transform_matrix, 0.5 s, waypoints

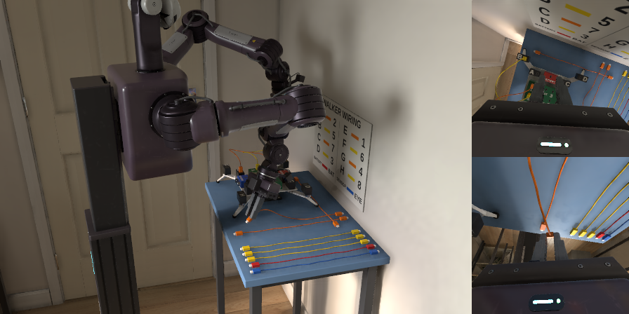R 321 -68 73, -44 -10 -89, 23 -97 0, 12. L 575 161 264, 28 3 -96, 10 -100 0, 19. Base. Camera -182 -1215 789, 34 86 -38, 93 -37 -2
right matrix: 0.867 0.229 -0.443 0.321 0.204 -0.973 -0.104 -0.068 -0.455 0.000 -0.891 0.073; gripper: 0.012
left matrix: 0.954 0.099 0.282 0.575 0.095 -0.995 0.026 0.161 0.284 0.002 -0.959 0.264; gripper: 0.019
base: 0.000 0.000 0.000

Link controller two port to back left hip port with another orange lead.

right matrix: 0.810 0.585 -0.041 0.345 0.584 -0.811 -0.030 -0.112 -0.051 0.000 -0.999 0.081; gripper: 0.000
left matrix: 0.804 -0.075 0.590 0.602 -0.060 -0.997 -0.044 0.015 0.591 0.000 -0.806 0.182; gripper: 0.022
